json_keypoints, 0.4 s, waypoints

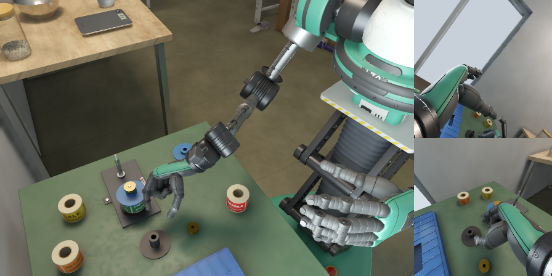R 628 -137 91, 52 32 -79, 50 -86 -1, 26, tips 15 18 124, 15 75 125, 6 44 75, -10 40 66, -21 39 59. L 498 141 377, 41 -91 -2, -86 -38 -34, 96, tips 15 12 123, 21 -106 124, 4 -106 125, -13 -107 122, -28 -104 102. Camera 796 263 749, -43 -56 -71, -79 61 0
{"right": {"points": [565.7, -174.7, 186.5, 616.6, -116.7, 91.8, 639.8, -156.5, 91.1], "thumb": [15.2, 18.4, 124.2], "index": [14.8, 75.3, 125.2], "middle": [6.2, 43.7, 74.8], "ring": [-10.2, 39.8, 65.9], "little": [-21.1, 38.9, 59.3]}, "left": {"points": [448.3, 250.3, 379.6, 447.6, 118.9, 357.4, 547.5, 162.9, 396.5], "thumb": [15.0, 12.0, 123.1], "index": [21.1, -105.6, 124.2], "middle": [4.0, -106.2, 125.3], "ring": [-12.6, -106.9, 121.5], "little": [-28.1, -104.4, 102.2]}}

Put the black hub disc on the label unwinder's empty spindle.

{"right": {"points": [565.1, -174.6, 177.0, 615.8, -115.9, 82.6, 639.3, -156.0, 81.7], "thumb": [15.3, 17.9, 124.4], "index": [14.7, 75.5, 125.2], "middle": [6.2, 43.7, 75.1], "ring": [-10.3, 39.9, 65.6], "little": [-21.5, 38.9, 59.8]}, "left": {"points": [447.6, 249.6, 380.0, 446.8, 118.2, 357.7, 546.7, 162.2, 397.0]}}
